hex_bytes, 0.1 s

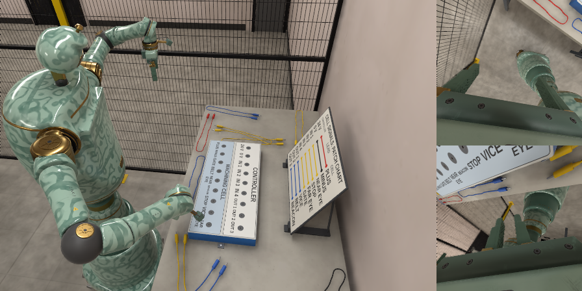R -176 888 687, -21 78 59, -36 50 -79, 21. L -316 699 1312, 0 100 0, 12 0 -99, 110. Base. Camera 1024, -2 67 74, 100 2 0

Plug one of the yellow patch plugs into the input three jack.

84F871811822809983CF2800800800800800800000800800800
